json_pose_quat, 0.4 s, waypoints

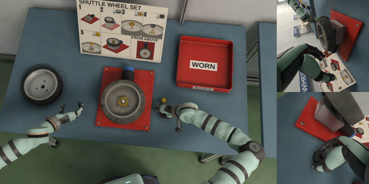R 473 -201 0, 0 0 -100, 57 82 0, 36, tips 13 14 105, 20 63 105, 5 63 105. L 491 200 184, 82 0 -57, 0 100 0, 52, tips 13 -7 105, 18 -71 105, 4 -72 105. Base. Camera 140 -60 1324, 32 -2 -95, -7 -100 0
{"right": {"position": [0.473, -0.201, 0.000], "rotation": [0.000, 0.301, 0.954, 0.000], "gripper": 0.036, "thumb": [0.013, 0.014, 0.105], "index": [0.020, 0.063, 0.105], "middle": [0.005, 0.063, 0.105]}, "left": {"position": [0.491, 0.200, 0.184], "rotation": [0.462, -0.001, 0.887, -0.002], "gripper": 0.052, "thumb": [0.013, -0.007, 0.105], "index": [0.018, -0.071, 0.105], "middle": [0.004, -0.072, 0.105]}, "base": [0.000, 0.000, 0.000]}

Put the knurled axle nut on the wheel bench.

{"right": {"gripper": 0.053, "thumb": [0.013, 0.006, 0.105], "index": [0.020, 0.071, 0.105], "middle": [0.005, 0.075, 0.105]}}
